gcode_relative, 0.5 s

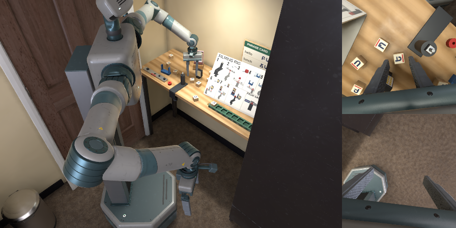R 357 -506 285, 8 -2 -100, -26 -96 0, 128. L 417 584 75, 0 -9 -100, -100 0 0, 50. Base. Camera 316 -1027 1249, -3 71 -70, 100 0 -4

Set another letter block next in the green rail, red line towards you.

T2 G91 G1 X-0.2 Y0.5 Z-27.3
